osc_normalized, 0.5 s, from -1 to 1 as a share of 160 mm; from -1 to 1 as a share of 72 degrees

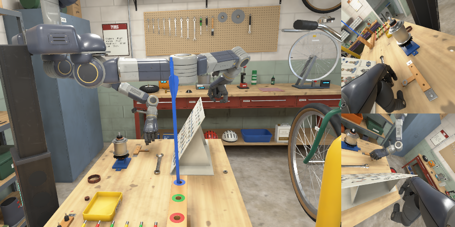R 623 -298 1147, 12 0 -99, 6 100 1, 15, tips 17 26 106, 17 68 107, 6 43 74, -10 40 66, -22 39 59. L 442 33 898, 0 0 -100, 68 73 0, 17, tips 17 -24 106, 17 -70 107, 6 -43 75, -10 -40 66, -21 -39 60. Base. Camera -221 -1005 1393, 60 76 -26, 78 -63 -3

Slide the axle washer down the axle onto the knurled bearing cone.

[0.000, 0.000, 0.000, 0.000, 0.000, 0.000, 0.70, 0.000, 0.000, 0.000, 0.000, 0.000, 0.000, 0.000, 0.000, 0.000, 0.000, 0.000, 0.000, 0.000, 0.000, 0.000, -0.108, -0.019, -0.178, 0.000, 0.000, 0.000, 0.64, 0.000, 0.000, 0.000, 0.000, 0.000, 0.000, 0.000, 0.000, 0.000, 0.000, 0.000, 0.000, 0.000, 0.000, 0.000, 0.000, 0.000, 0.000]
